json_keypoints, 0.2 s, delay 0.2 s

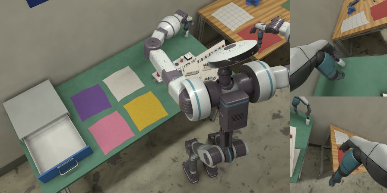R 518 -502 281, 0 0 -100, 99 -15 0, 119, tips 21 -14 152, 30 130 154, 6 130 155. L 903 -126 135, -1 1 -100, -73 68 1, 57, tips 21 -19 153, 30 -97 154, 6 -97 154. Base. Camera -620 606 1742, 52 -11 -85, -28 -96 -5
{"right": {"points": [518.2, -501.9, 400.8, 448.8, -492.3, 281.0, 586.4, -512.6, 280.5], "thumb": [21.3, -13.6, 151.9], "index": [29.9, 129.6, 153.6], "middle": [5.8, 130.3, 154.5]}, "left": {"points": [905.0, -126.2, 255.3, 875.2, -99.1, 135.8, 931.6, -152.0, 134.8], "thumb": [21.1, -19.2, 153.5], "index": [29.7, -97.0, 154.3], "middle": [5.8, -97.0, 154.3]}, "base": [0.0, 0.0, 0.000]}

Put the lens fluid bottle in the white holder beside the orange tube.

{"right": {"points": [517.9, -502.2, 400.9, 448.7, -492.4, 281.1, 586.2, -512.6, 280.7], "thumb": [21.2, -13.5, 151.9], "index": [30.0, 129.5, 153.6]}, "left": {"points": [953.0, -156.4, 251.2, 921.9, -132.7, 131.3, 983.7, -179.9, 131.1], "thumb": [21.2, -19.0, 153.5], "index": [29.6, -96.4, 154.3], "middle": [5.8, -96.2, 154.2]}, "base": [0.1, 0.0, 0.000]}
